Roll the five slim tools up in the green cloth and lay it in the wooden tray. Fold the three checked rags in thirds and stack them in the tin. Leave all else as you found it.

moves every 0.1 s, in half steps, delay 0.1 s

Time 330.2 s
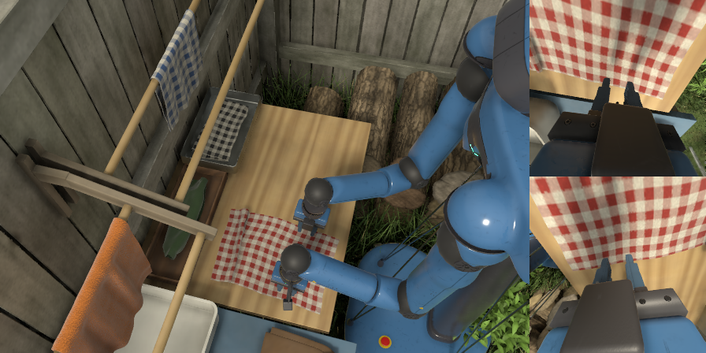C558 R515847419492600500406492533029e591809445 L499847373493600502594507467028e575812354

R483520507499502490500 L483518507497502490500
R491512505500500492500 L489512505498500494500
R497504503499500496500 L496506501
R500500500
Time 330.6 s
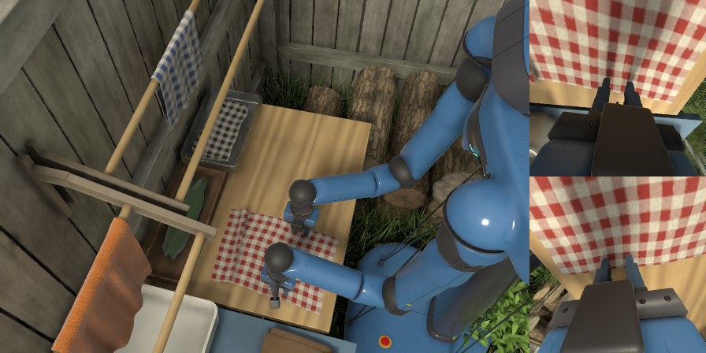C558 R511851420500600500406500533029e586807445 L495851374500600500594500467028e570811355

hold
L501500502
hold
hold
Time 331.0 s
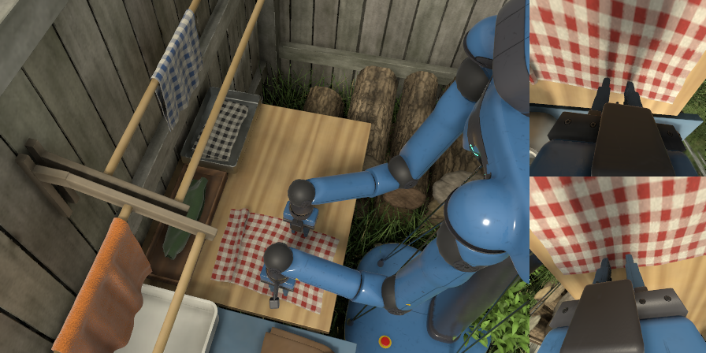C558 R512851420500600500406500534029e586807445 L495851374500600500594500467028e570811355

hold
R499500498
hold
hold
hold
